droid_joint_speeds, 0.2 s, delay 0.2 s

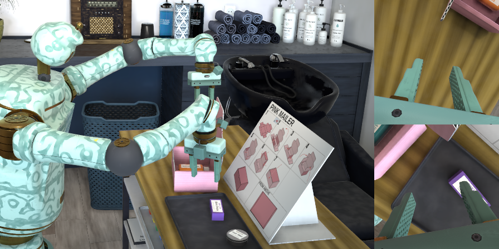R joints 103 27 -76 79 127 -115 26, 608 -123 99, 8 15 -99, 90 -44 0, 62. L joints 131 39 -108 68 -102 113 -81, 613 289 189, 4 -13 -99, -95 -33 1, 38. Torso joints 221. Base. Camera 525 -1578 741, 1 95 -32, 100 0 4

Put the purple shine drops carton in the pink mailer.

[-0.10, -0.04, 0.25, -0.65, 0.06, -0.38, -1.40, 0.44, 0.00, 0.00, 0.00, 0.00, 0.00, 0.00, 0.00, 0.65, 0.000, 0.000, 0.000, 0.00]
